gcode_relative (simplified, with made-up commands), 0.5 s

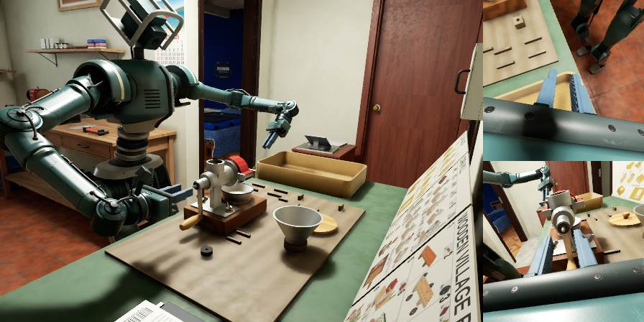R 419 -329 150, 23 97 -1, 97 -23 0, 32. L 439 299 147, -29 -63 -72, -74 63 -24, 22. Base. Camera 852 -991 450, -37 89 -27, 92 39 3

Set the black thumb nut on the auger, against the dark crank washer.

T1 G91 G1 X5.1 Y-23.6 Z-6.1 A-8.3 B0.8 C0.3 S36.9
